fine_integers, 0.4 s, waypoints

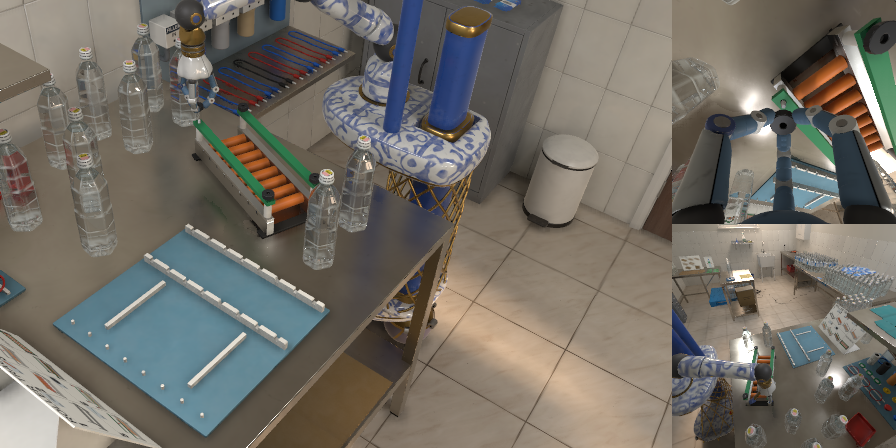R 338 526 171, -7 2 -100, -100 -3 7, 22, tips 0 -20 145, 17 10 145, -16 9 144. Base. Camera -821 1691 1200, 38 -65 -66, -82 -57 9
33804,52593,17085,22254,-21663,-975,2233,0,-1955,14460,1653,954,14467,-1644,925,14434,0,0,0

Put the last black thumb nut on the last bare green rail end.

33780,52401,16027,22251,-21667,-978,779,0,-141,13542,-561,-450,12954,703,-413,12964,32,-4,1
